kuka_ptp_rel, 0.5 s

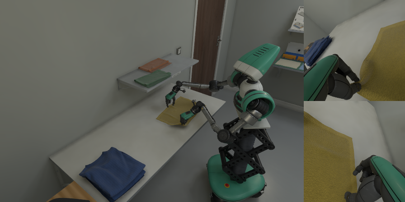R joints 49 33 -28 69 60 -67 -29, 629 -256 48, -1 -1 -100, 79 61 -2, 28, tips 15 17 125, 15 76 125, 6 44 74, -10 40 66, -21 39 60. L joints 40 14 -57 102 -8 -95 71, 513 17 49, 15 5 -99, -94 -30 -16, 0, tips 15 -35 125, 17 -50 125, 6 -45 63, -10 -43 56, -22 -42 51. Torso joints 261. Base. Camera 573 1467 1170, 11 -84 -53, -99 -12 -2

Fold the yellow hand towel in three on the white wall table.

R: PTP_REL {A1 0.06, A2 -0.08, A3 -0.03, A4 -0.19, A5 -0.01, A6 0.03, A7 -0.07}
R: GRIP(27.4)
L: PTP_REL {A1 2.15, A2 -5.59, A3 -3.71, A4 -4.63, A5 -0.48, A6 1.55, A7 -0.12}
L: GRIP(0.4)
SET_base({forward 4.1, left 12.7, turn_left 4.47})
